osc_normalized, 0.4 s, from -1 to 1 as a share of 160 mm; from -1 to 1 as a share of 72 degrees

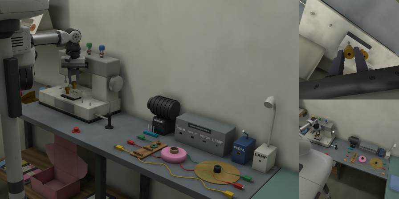R 732 271 167, 1 0 -100, -72 69 -1, 24. Base. Camera -464 -1099 708, 75 57 -33, 61 -79 5

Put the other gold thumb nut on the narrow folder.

[0.015, -0.005, -0.096, -0.005, 0.005, 0.583, 0.97, 0.000, 0.000, 0.000]
